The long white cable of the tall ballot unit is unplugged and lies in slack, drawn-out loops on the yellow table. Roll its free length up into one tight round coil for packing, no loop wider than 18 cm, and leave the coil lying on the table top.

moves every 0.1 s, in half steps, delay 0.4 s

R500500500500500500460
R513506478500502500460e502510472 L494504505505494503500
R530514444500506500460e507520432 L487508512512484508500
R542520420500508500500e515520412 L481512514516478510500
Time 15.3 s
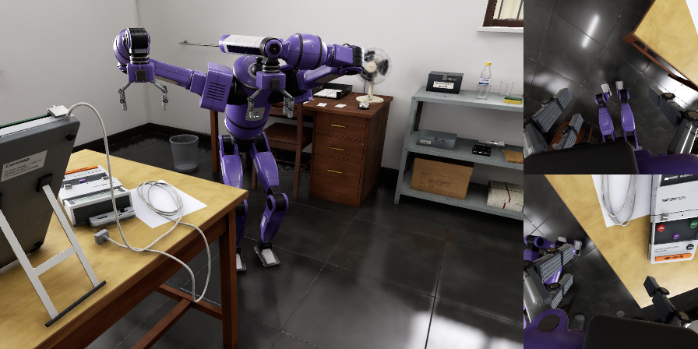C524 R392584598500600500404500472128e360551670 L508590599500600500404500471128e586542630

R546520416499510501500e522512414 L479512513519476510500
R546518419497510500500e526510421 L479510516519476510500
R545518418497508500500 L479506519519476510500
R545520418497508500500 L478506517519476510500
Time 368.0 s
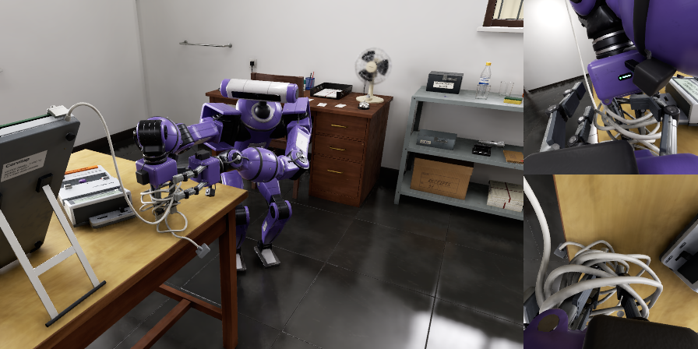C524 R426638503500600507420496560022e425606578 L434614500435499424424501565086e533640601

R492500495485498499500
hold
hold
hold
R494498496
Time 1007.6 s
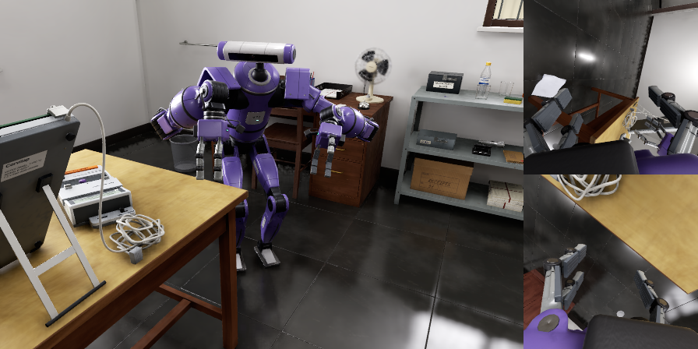C524 R467614517500594465509535593096e414596590 L561626567484553417512417445128e622624678

R583526540496478506500 L597522520508476499500
R581528541498478507500 L593526528508476499500
R582526542498478507500e545512490 L592528536508476499500
R582526542496476508500e546510492 L591530543509474501500
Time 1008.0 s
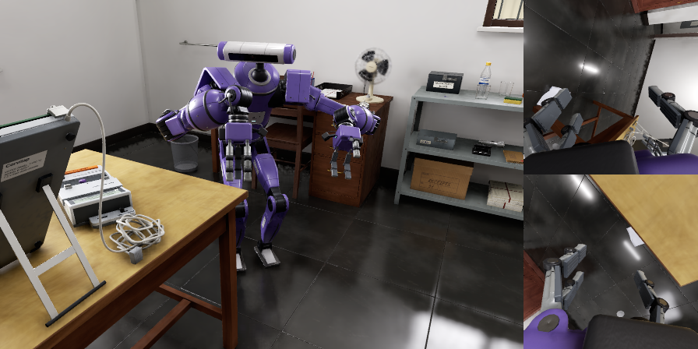C524 R485619526501593463489537592096e419598588 L583630570498557418521420444128e627620689

R581528541496476506500e550514492 L586534547510474503500
R576534538496478508500e547516494 L586536547511474502500
R565540538496480508500 L586536549511474502500
R549554535496484508500 L586534549511474502500e499500537
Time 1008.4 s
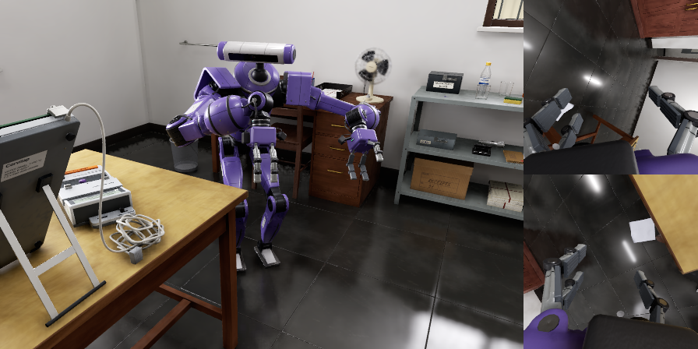C524 R503625535503592461472538588096e429601586 L604635576512562422531423444128e629615700

R531562531498486507500 L580530545509476501500
R515542518500492504500 L548518527506484500500
L516506509
hold
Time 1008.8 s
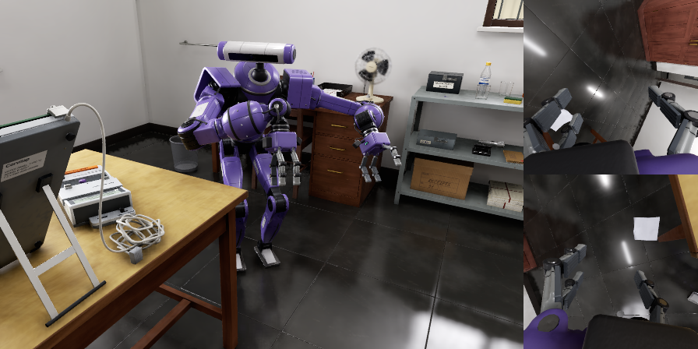C524 R520633544504591458455539580096e439605585 L623643587525568431543428445128e630612710

hold
hold
hold
L497500499
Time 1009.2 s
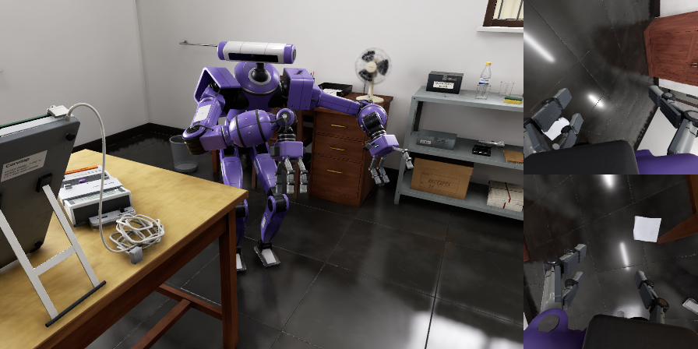C524 R524641548503590457449538577096e442609585 L634647593532571437550431447128e630613715

hold
hold
hold
R502500499
R514496493497496499500
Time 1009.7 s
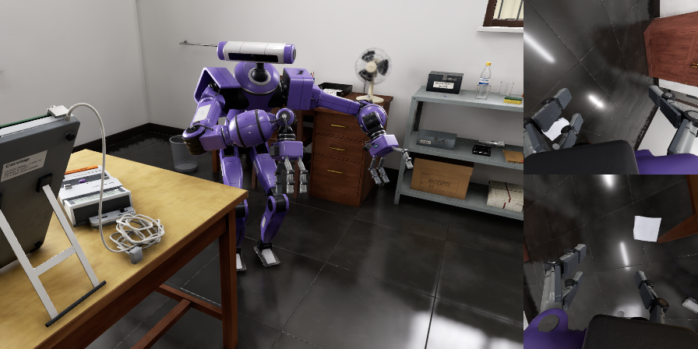C524 R524641548503590458449538577096e442609585 L634647593532571438550431447128e630613714

R539488484493492494500e528508500
R566478476490490491500e546518502
R587470470487486488500e563524504
R602462465484482485500e576528508
R610460464481482483500e585530516
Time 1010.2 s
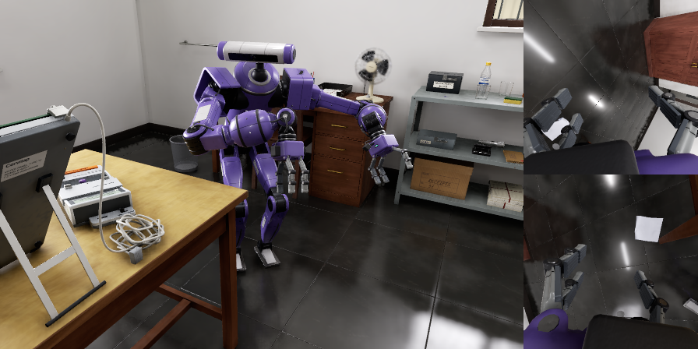C524 R526640547505590456448540575096e442609585 L634647593532571438550431447128e630613714

R614460467479482484500e592532524 L500500500
R611466472481482488500e596532529
R604474477482482492500e594530536
R594484483481484494500e589526540
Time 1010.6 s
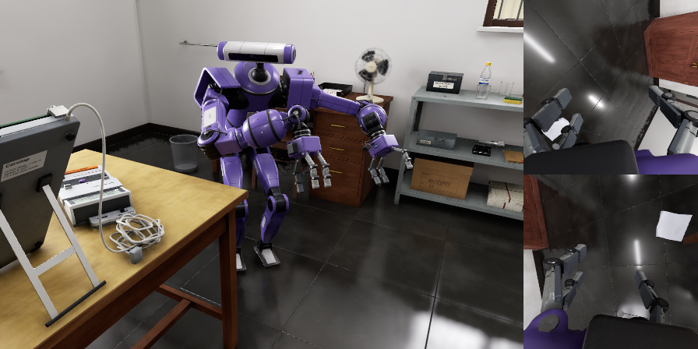C524 R546633540519584450444551565096e456614586 L634647593532571438550431447128e630613714

R582492491482486498500e579522541
R568500499487488500500e567520537
R555504503490490502500e552516532
R538506505492494501500e537512525
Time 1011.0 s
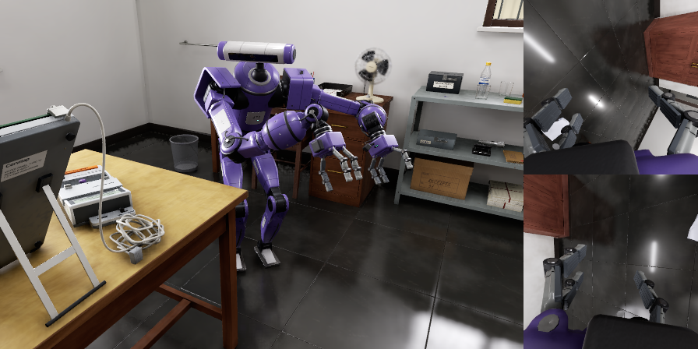C524 R569627534532576444441563551096e477619593 L634647593532571438550431447128e630613714

R522502502494496500500e521506516
R509500501
hold
hold
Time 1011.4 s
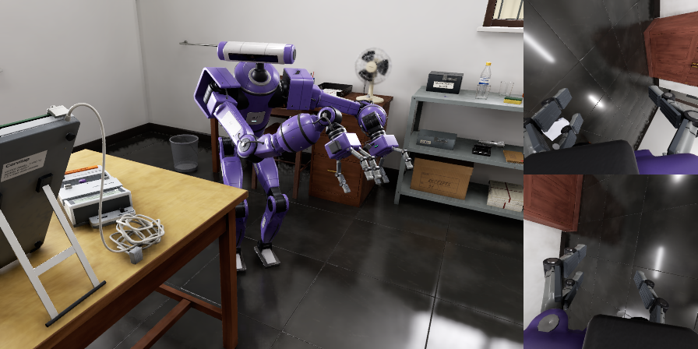C524 R583627534536572441436566541096e492623601 L634647593532571438550431447128e630613714

hold
hold
R500500500
hold
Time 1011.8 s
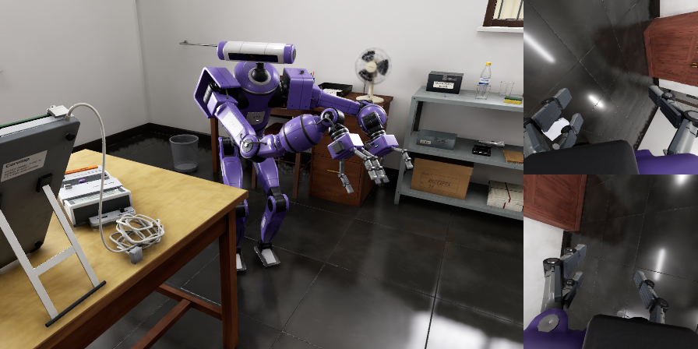C524 R585628535537571440436567539096e494624603 L634647593532571438550431447128e630613714

hold
R500502500
R496516500501502502500
R489542498501504504500
R480572497504504505500
R469598497504506505500
R458622501503508508500
R450644508503510509500
R440662518507510512500
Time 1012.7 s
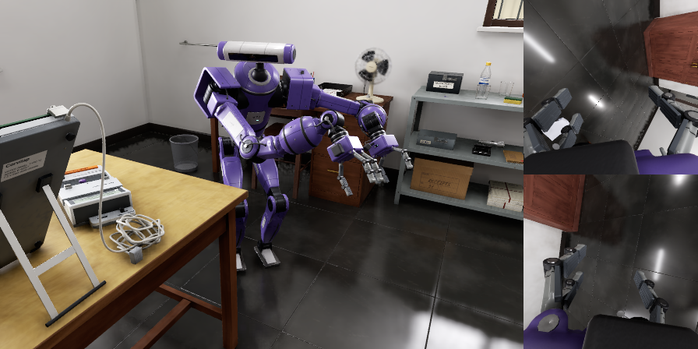C524 R584632534535571440436566540096e494626603 L634647593532571437550431447128e630613714

R432674529507510514500e461582555
R423682541506508515500e455586568
R416684556506508515500
R413680570506506515500
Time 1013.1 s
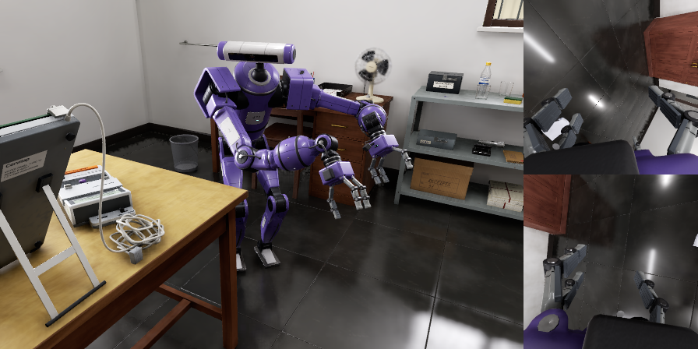C524 R575658535528575440435561546096e487639609 L634647593532571437550431447128e630613714

R413672581506504515500
R412660590506504515500
R416644595507502514500e453554586
R420626595507502512500e456544584
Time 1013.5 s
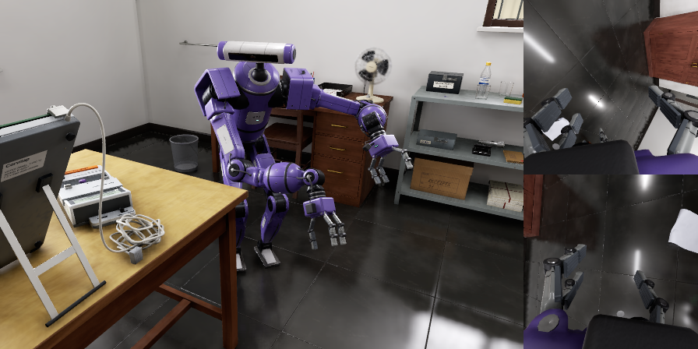C524 R558697543515580442432551553096e477657622 L634647593532571437550431447128e630613714

R429608592506500511500e460534577
R437590585506500511500e467526566
R450570572505500509500e472518553
R462550554505498507500e478512540
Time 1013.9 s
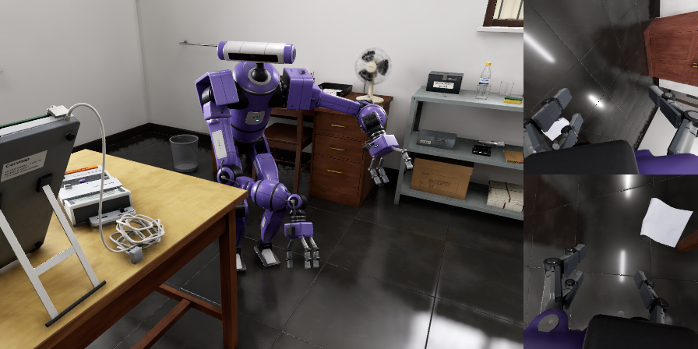C524 R539733562505584446428541556096e465671640 L634647593532571437550431447128e630613714

R475532537
R488516519
hold
hold
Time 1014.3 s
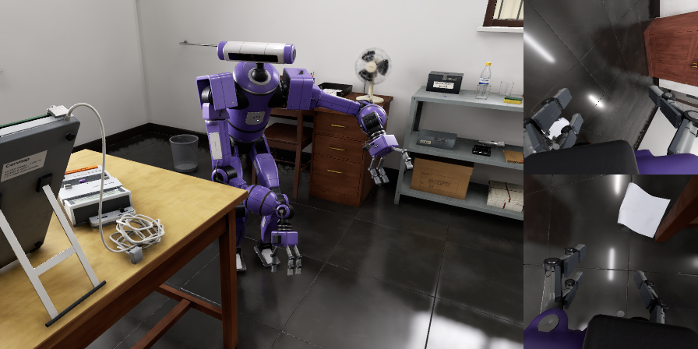C524 R525753581498586449425533558096e457677655 L634647593532571437550431447128e630613714

R500502500 L500502500
R498510501e502508499 L500510500e502504499
R498520501e499520498 L500522500e504510500
R499532503e499534498 L500532500e504520500
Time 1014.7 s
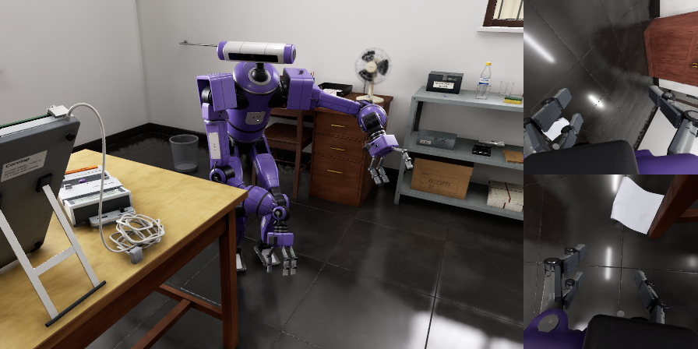C524 R521757586497586450424531558096e455678659 L634647593532571437550431447128e630613714

R501540502e499542498 L499540498e504530499
R500548500503500501500e501546497 L500550500e504538499
R500552500e503548497 L502554499e504542499
R500550500500500500500e500548500 L502550499e504542499
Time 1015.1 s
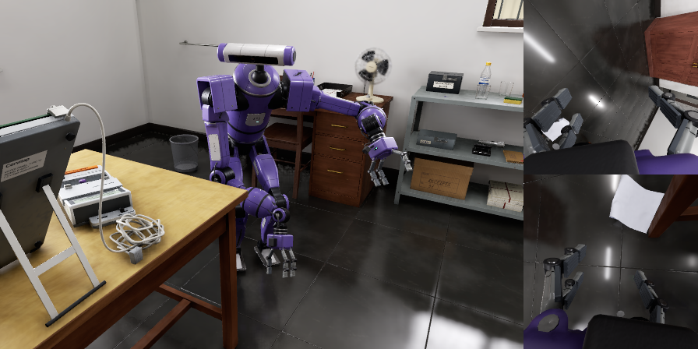C524 R521760586497587450425531558096e455680659 L634650593532571438550431447128e630614714

R500544500e496548500 L500542500e504540499
R500540500e496548500 L500540500e503542497
R500540500e496548500 L499542498e503542497
R500540500e496548500 L500540500e503542497
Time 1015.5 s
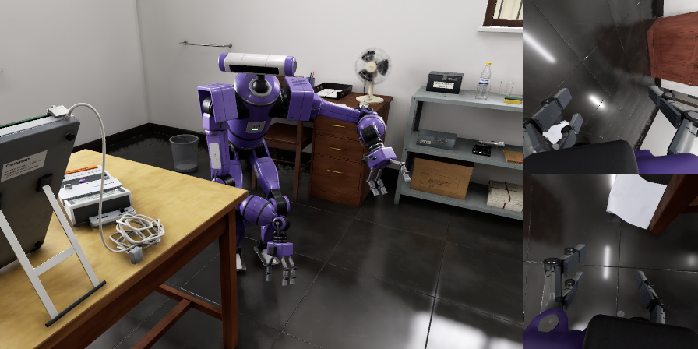C524 R521772586497587451424530558096e455690658 L634662593532571438550431447128e631622714

R500540500e497548499 L500540500e503544497
R500538500e497548499 L500538500e503544497
R500540500e497548499 L500540500e501546497
R502538499e497548499 L500538500e501546497
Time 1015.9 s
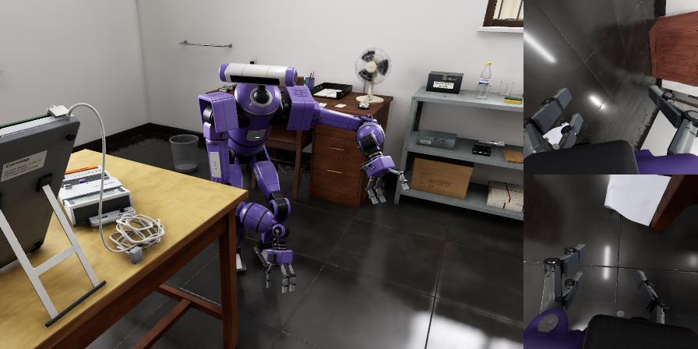C524 R521781586497587451424530558096e454700658 L634671593532571438550431447128e631631714

R500538500e497548497 L502538499e501546497
R499538498e497546497 L500540500e501546497
R501538497e495544491 L500540500e501546497
R501538497e493542488 L500536500e501546497
